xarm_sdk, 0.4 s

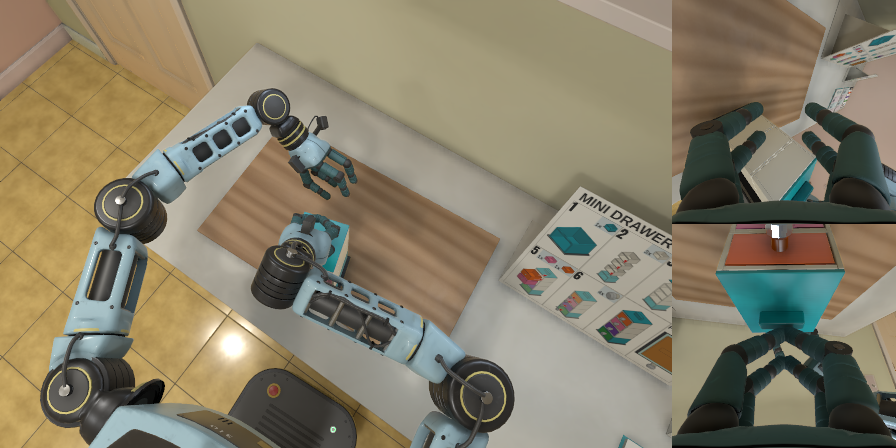R 476 102 1109, 63 14 -77, -21 98 1, 0, tips 18 -3 129, 19 6 129, -19 5 130, -19 -4 130. L 603 133 1037, -5 -72 -69, 15 -69 71, 42, tips 19 29 131, 19 -29 131, -19 -29 132, -19 29 131. Base. Camera 253 -72 1855, 31 19 -93, 51 -86 0
right.set_servo_cartesian([476.5, 102.3, 1108.8, 179.4, 39.9, -168.0])
right.set_gripper_position(0)
right.move_thumb(17.8, -3.3, 129.2)
right.move_index(18.6, 5.6, 128.8)
right.move_middle(-18.6, 5.4, 129.8)
right.move_ring(-18.6, -3.7, 129.6)
left.set_servo_cartesian([602.7, 132.9, 1036.7, 134.2, 8.3, 4.2])
left.set_gripper_position(323)
left.move_thumb(18.6, 29.3, 131.1)
left.move_index(18.6, -29.3, 130.9)
left.move_middle(-18.6, -29.3, 131.5)
left.move_ring(-18.6, 29.3, 131.1)
base.move(0.0, 0.0, 0.0)

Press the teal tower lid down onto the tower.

right.set_servo_cartesian([470.6, 99.0, 1120.0, 180.2, 39.9, -167.5])
right.move_thumb(18.9, 23.9, 109.7)
right.move_index(18.6, -33.7, 96.5)
right.move_middle(-18.6, -32.3, 96.4)
right.move_ring(-18.6, 34.1, 96.3)
left.set_servo_cartesian([603.6, 132.5, 1036.9, 134.2, 8.3, 4.2])
left.move_thumb(18.6, 29.4, 131.1)
left.move_index(18.6, -29.3, 130.7)
left.move_middle(-18.6, -29.4, 131.5)
left.move_ring(-18.6, 29.7, 131.1)
base.move(0.1, 0.0, 0.0)
